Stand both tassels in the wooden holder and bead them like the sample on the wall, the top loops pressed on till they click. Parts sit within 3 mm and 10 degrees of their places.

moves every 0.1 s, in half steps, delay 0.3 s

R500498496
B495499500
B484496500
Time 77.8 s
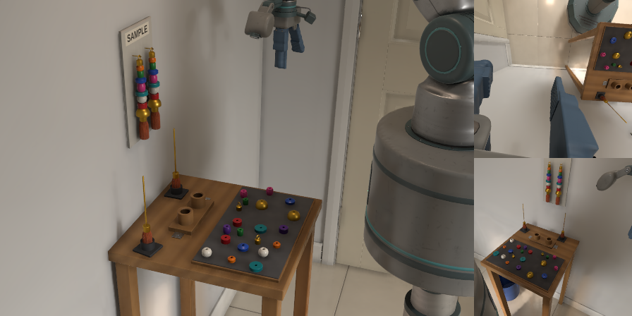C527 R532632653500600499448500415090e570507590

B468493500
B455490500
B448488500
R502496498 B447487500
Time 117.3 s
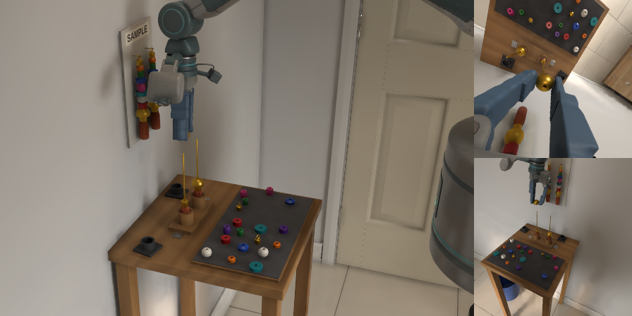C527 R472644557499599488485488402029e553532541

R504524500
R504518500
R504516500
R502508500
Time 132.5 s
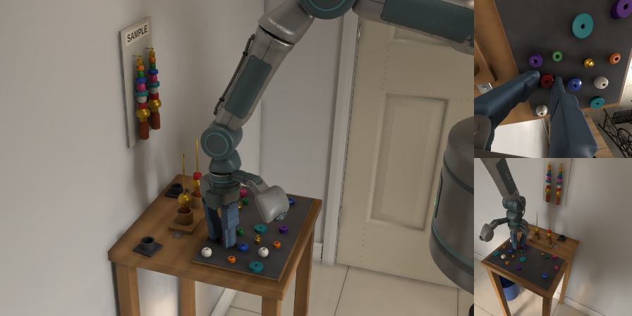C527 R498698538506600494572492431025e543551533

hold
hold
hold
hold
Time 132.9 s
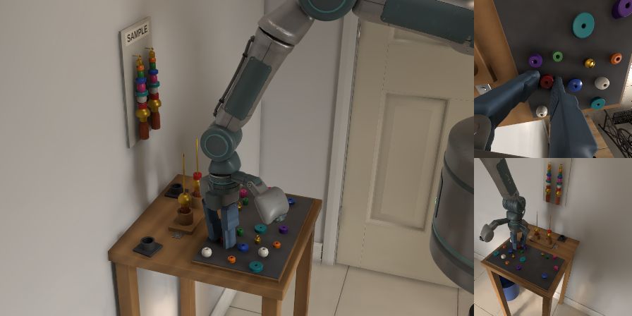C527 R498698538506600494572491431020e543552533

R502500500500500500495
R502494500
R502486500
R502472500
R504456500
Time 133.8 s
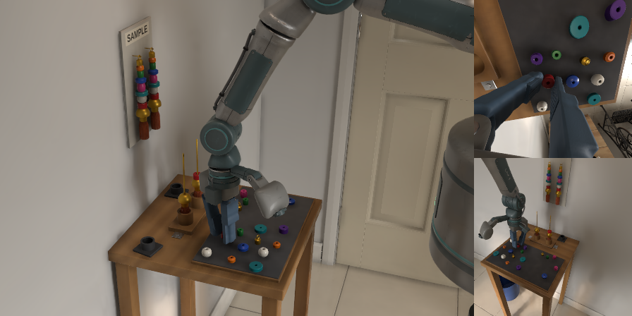C527 R498693537506600494572492431019e544548532

R487418513500532500500
R483422519500534498500
R477424521500534500500
R471426525500534500500
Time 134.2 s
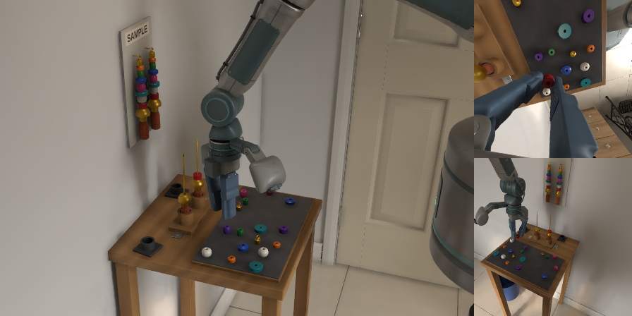C527 R497675539505600493558492419019e551532533

R467428526500534500500
R463434528498534500500
R456440532500534500500
R452446538500534500500
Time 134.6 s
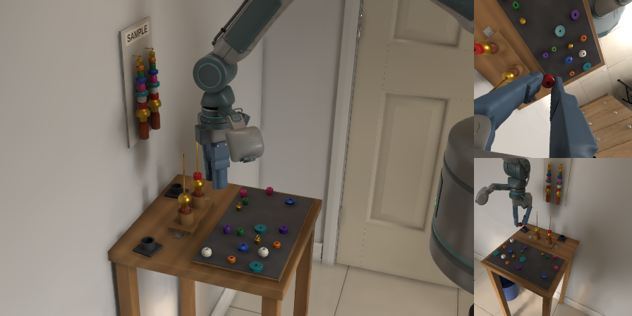C527 R491659543503600492535492407019e555526535

R452456538500534502500
R450464537500534502500
R456476532500532502500
R467488524500528500500
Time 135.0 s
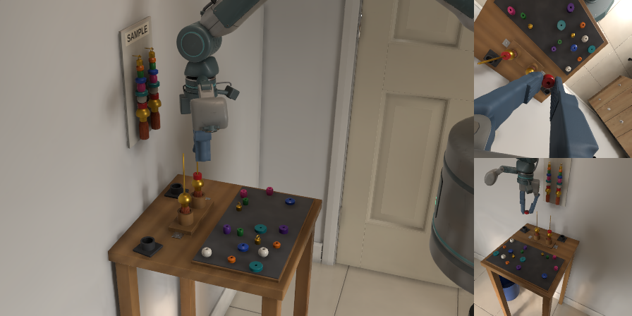C527 R481647551502600491510491401019e555527538

R479494517500522502500
R487496511
R494496506
R498496504
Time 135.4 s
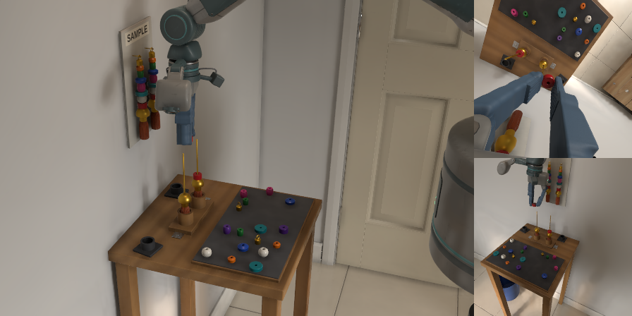C527 R473644556500600491490491401019e553531540

hold
hold
R504498500
hold
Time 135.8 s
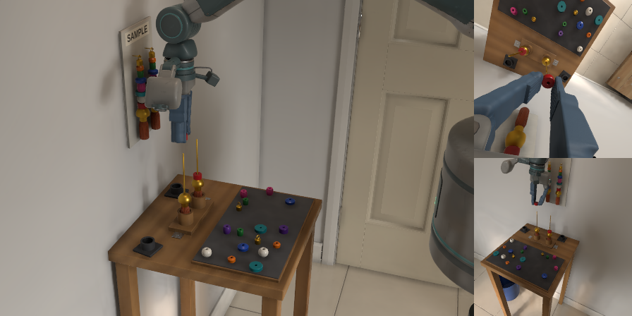C527 R470643558499600491485491402019e552533541

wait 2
R504510502
R504522502
R502532502
R502532500
R504530500
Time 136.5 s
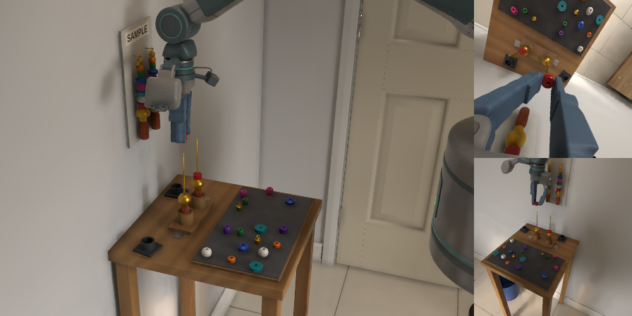C527 R470645558499600491485491401019e552534541

R504526500
R504532500
R502544500
R502554502
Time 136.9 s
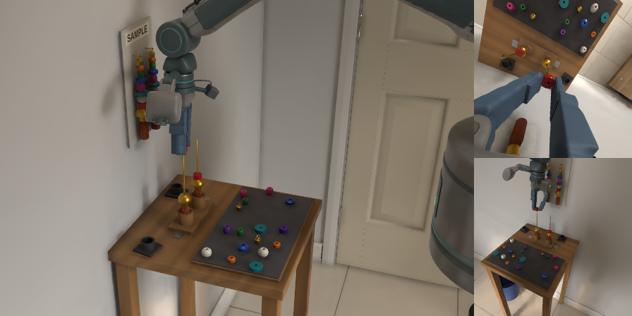C527 R470652558499600491485491401019e550538541

R502558502
R504560500
R504558500
R502550500
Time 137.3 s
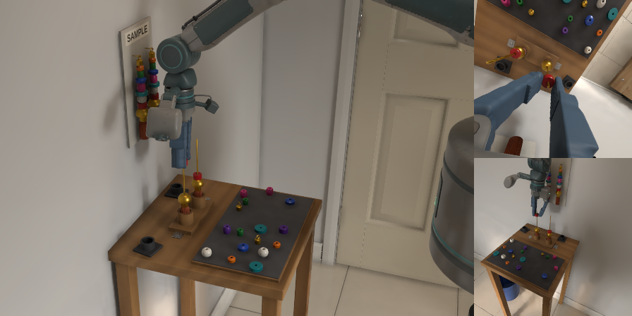C527 R470663558499600491485491402019e547546542

R502540500
R504526500
R504512500
R502502500
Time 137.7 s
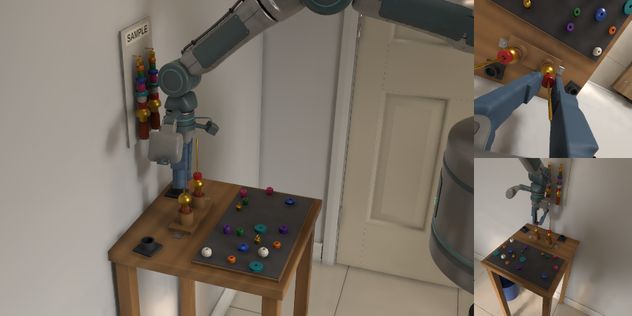C527 R470675558499600491485491402019e545554543

hold
hold
hold
R504496500500500500510
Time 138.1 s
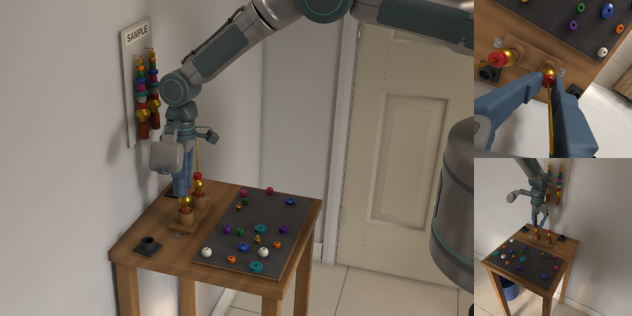C527 R470678558499600491485491401019e545556543

R504496500500500500506
hold
hold
R506496500
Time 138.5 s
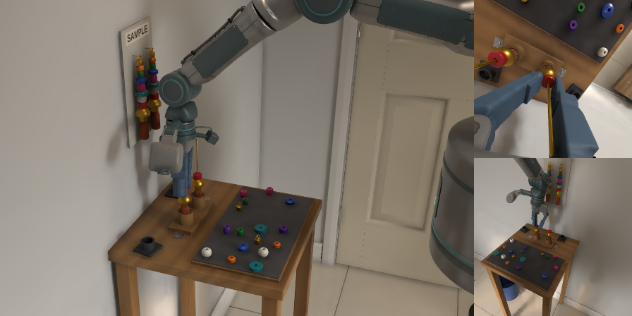C527 R470678558499600491485491401024e545556543

R510496497
R522494493
R540492492
R561490489
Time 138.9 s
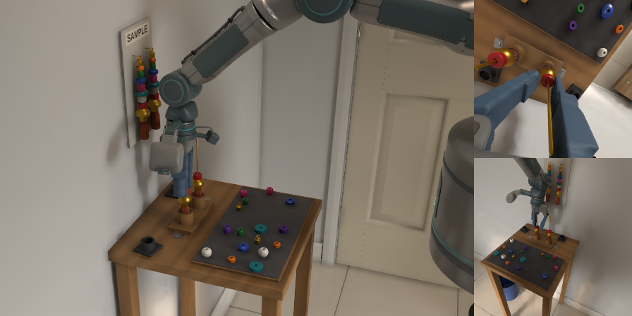C527 R471678558499600491485491401026e545556543

R577486482
R584482464500498500500
R583478442500494498500
R564478421500492498500
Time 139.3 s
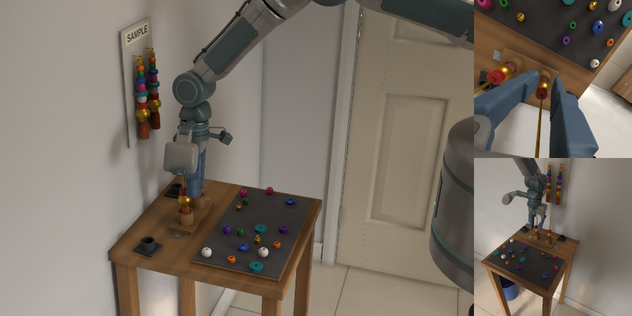C527 R480677556498600491485491401026e547548542

R535486404500490498500
R503508400498490498500
R479538411498490500500
R469556438498492500500
